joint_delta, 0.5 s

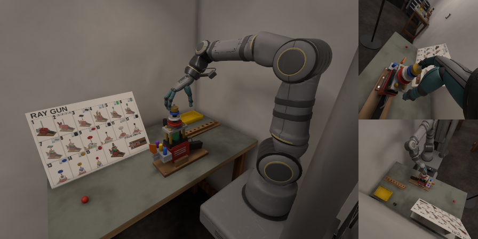R joints -27 -5 -31 100 35 75 -80, 411 76 264, 0 0 -100, 34 94 0, 78, tips 13 -2 105, 22 87 104, 7 90 104. Torso joints 437. Base. Camera -79 436 507, 73 -52 -45, -59 -80 -3

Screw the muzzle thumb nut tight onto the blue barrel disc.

R530535465468521537448489t500500500i497487502m499491501 B500500500
